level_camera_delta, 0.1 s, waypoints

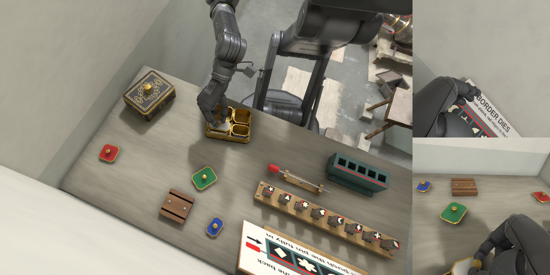R 57 703 363, 28 90 -35, -81 2 -59, 3, tips 16 32 124, 16 57 126, 6 44 65, -10 42 58, -22 41 53. L 623 475 144, -99 -1 -13, -13 4 99, 96, tips 15 12 123, 21 -106 124, 4 -106 125, -13 -107 122, -28 -104 102. Base. Camera 1580, 2 91 40, 100 -3 0

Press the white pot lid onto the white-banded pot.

R500501500500501500497t500506498i501493498m500500500r500500500l501499500 L500500500 B500500500
